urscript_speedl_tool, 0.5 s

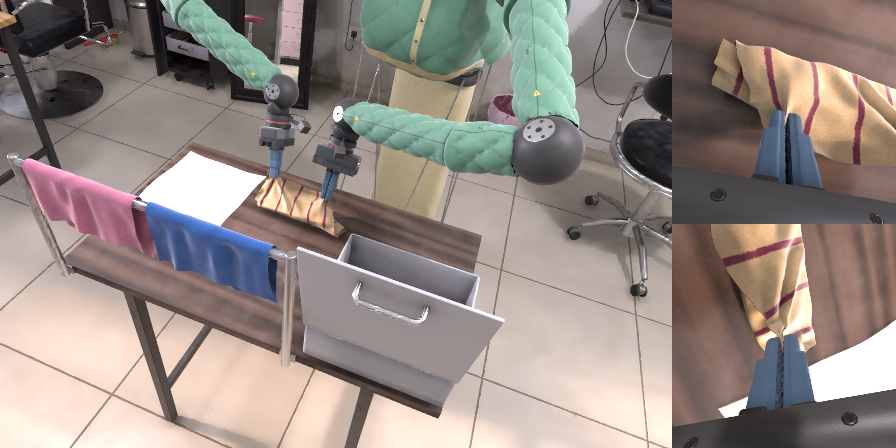R -84 808 1018, -3 88 -47, -40 -44 -80, 2. L 54 817 957, -21 90 -38, -92 -5 38, 2. Camera 1653, 7 69 72, 100 -10 0

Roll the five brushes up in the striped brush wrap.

speedl(in_tool([-0.012, -0.051, 0.042, -0.20, 0.01, 0.01]), a=5) # right
rq_move(245) # right
speedl(in_tool([-0.043, -0.002, 0.038, 0.03, 0.21, 0.02]), a=5) # left
rq_move(245) # left
